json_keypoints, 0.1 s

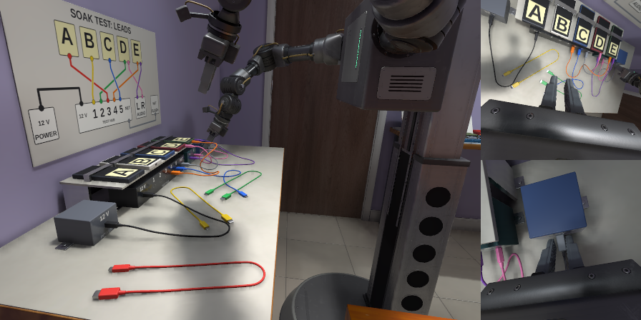R 642 -249 37, 50 0 -87, -1 -100 0, 19. L 502 235 304, 39 -28 -87, 0 -95 31, 14. Base. Camera 314 873 321, 15 -95 -29, -99 -16 2
{"right": {"points": [582.1, -248.2, 141.5, 641.7, -229.4, 37.3, 641.4, -268.2, 37.3]}, "left": {"points": [454.6, 269.5, 408.9, 501.8, 219.3, 309.3, 501.9, 251.5, 298.8]}, "base": [0.0, 0.0, 0.000]}

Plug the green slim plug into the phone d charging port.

{"right": {"points": [578.9, -248.3, 145.3, 638.9, -225.0, 41.2, 638.6, -272.7, 41.3]}, "left": {"points": [454.2, 269.5, 409.1, 501.4, 219.3, 309.4, 501.5, 251.5, 299.0]}, "base": [-0.3, 0.0, -0.001]}
